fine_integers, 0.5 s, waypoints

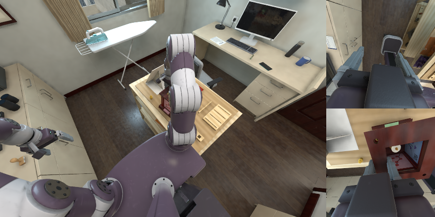R 397 -407 212, 0 0 -100, -99 -12 0, 36. L 392 290 302, 0 0 -100, 0 -100 0, 94. Base. Head -38 60. Camera -5 -42 851, 39 -31 -87, -61 -79 0
39694,-40711,21233,-23503,20828,23,3642,39210,29033,30167,-31385,52,-19,9400,0,0,0,-6616,10462

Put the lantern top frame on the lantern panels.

39701,-40697,19934,-23539,20807,70,2647,39202,29019,30174,-31392,52,-20,9400,-3,-4,1,-6595,10462
